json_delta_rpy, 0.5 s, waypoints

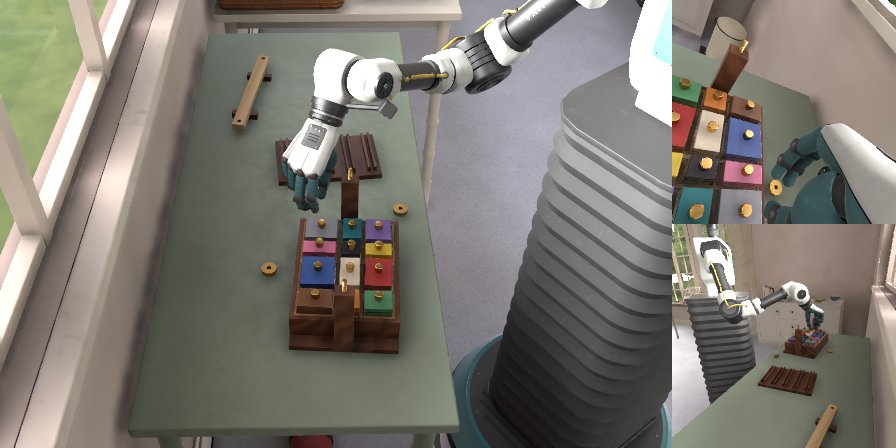R 485 -335 154, 4 1 -100, 90 43 4, 21, tips 15 29 124, 24 65 126, 7 65 126, -10 40 66, -22 39 59. Base. Camera 1021 461 1030, -42 -58 -70, -81 59 0

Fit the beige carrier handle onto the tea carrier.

{"arm": {"position": {"x": 0.3, "y": -3.7, "z": -1.0}, "rotation": {"roll": 0.2, "pitch": -0.1, "yaw": 0.0}, "grip": 0.23, "index": {"index_x": 0.0, "index_y": 0.3, "index_z": 0.0}, "middle": {"middle_x": 0.0, "middle_y": 0.1, "middle_z": 0.0}, "ring": {"ring_x": 0.0, "ring_y": 0.1, "ring_z": 0.0}, "little": {"little_x": 0.4, "little_y": -0.8, "little_z": -0.7}}, "base": {"forward": -10.4, "left": -75.7, "turn_left": -4.1}}
